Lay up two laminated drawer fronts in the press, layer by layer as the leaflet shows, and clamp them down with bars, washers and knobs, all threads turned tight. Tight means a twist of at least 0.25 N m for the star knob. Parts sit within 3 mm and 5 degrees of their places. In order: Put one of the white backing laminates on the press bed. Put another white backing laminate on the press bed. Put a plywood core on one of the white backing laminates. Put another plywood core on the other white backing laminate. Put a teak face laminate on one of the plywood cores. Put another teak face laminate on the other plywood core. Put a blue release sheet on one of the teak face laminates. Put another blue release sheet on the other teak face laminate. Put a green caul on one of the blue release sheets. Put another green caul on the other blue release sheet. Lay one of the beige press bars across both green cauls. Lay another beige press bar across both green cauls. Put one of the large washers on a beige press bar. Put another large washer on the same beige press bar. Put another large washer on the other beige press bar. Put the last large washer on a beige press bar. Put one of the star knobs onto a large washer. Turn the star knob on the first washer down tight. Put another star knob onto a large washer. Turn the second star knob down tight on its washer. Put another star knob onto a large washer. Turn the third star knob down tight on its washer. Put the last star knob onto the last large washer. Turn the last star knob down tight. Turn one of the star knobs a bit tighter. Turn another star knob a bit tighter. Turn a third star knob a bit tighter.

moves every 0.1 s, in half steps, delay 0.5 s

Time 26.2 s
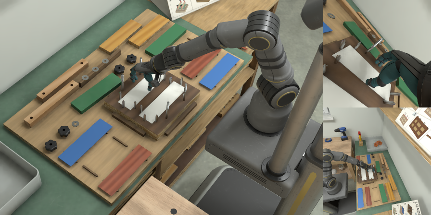C552 R498808522499600500420499560059t512504604i518575605m503576605e578712486

R455498630
R455526630500498500500
R458550626
R459564623500498500500
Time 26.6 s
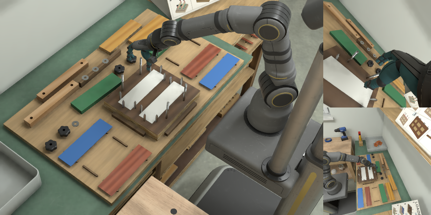C552 R493792534499600500420499560063t513501604i518577605m503577605e581712492

R460570621
R461572618501498502500
R461574618
R462574615
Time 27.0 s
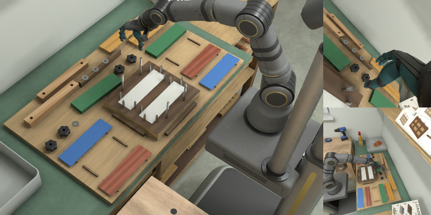C552 R486794555500600500420500560063t513501604i518577605m503577605e569718502

R467572599
R473564576501498502500
R482546549
R489528528
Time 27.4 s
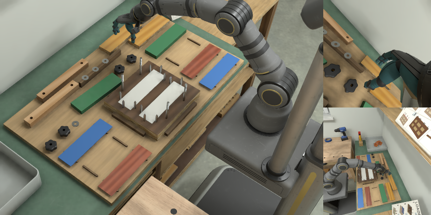C552 R479805574500600499419501559063t513501604i518577605m503577605e560731516

R496512513503500501500
hold
hold
hold
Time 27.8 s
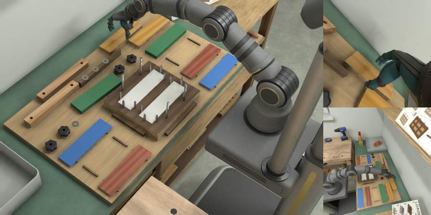C552 R474816588500600499419500558063t513501604i518577605m503577605e554748526

R500520500
R502538499
R502546499
R502538499
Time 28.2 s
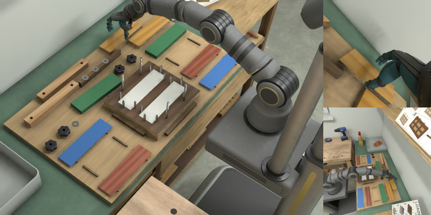C552 R474818590500600500419500558063t513501604i518577605m503577605e554750527

R500522500
R500512500
hold
hold
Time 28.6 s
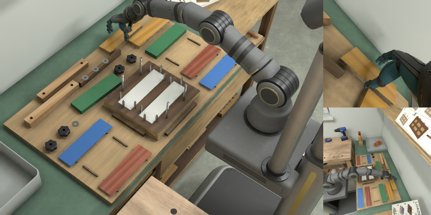C552 R474822590500600500419500558063t513501604i518577605m503577605e553752528

hold
hold
hold
hold
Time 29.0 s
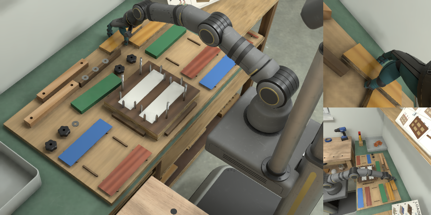C552 R474825590500600500419500558063t513501604i518577605m503577605e553753528

R502498499
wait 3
Rt500503500i500497500m500497500
Rt500506500i500495500m500495500
Rm500495500
Rt500505500i500495500m500495500
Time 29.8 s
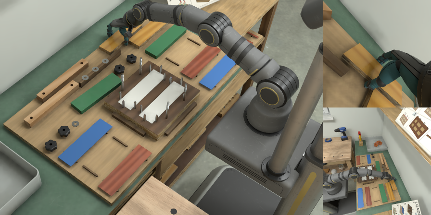C552 R474825590500600500419500558063t513501604i518577605m503577605e553753528

Rt500505500i500495500m500495500
Rt500500501i500495500m501500500
Rt501512500i500493500m500497500
Rt502526496i500486499m500493499
R501494502t503537491i499479497m500488498
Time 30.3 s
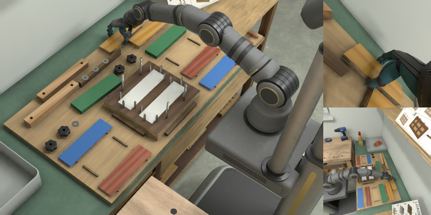C552 R474825590500600500419500558053t513506604i518572605m503572605e553753528

R501470502i499479496
R500440500i499477495m500486497
R504404494
R505382484
R514378457
R521388431e526400436
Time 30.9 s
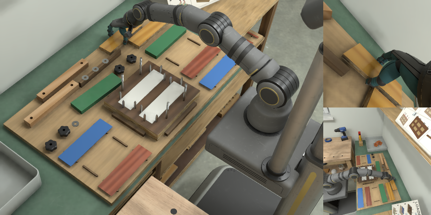C552 R474825590500600500419500558049t513509605i518571606m503571605e553753528

R529404405e536392419
R535416391499502498500
R538424385t501535490m501488497
R540430379499502498500
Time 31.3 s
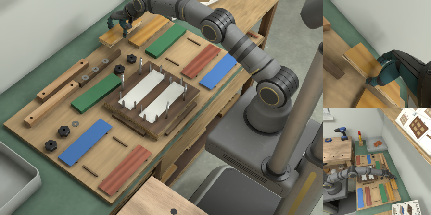C552 R474808587499600501419499558049t513509605i517570605m503570605e556743524

R540434379
R539440377
R539448373
R540460370499502498500
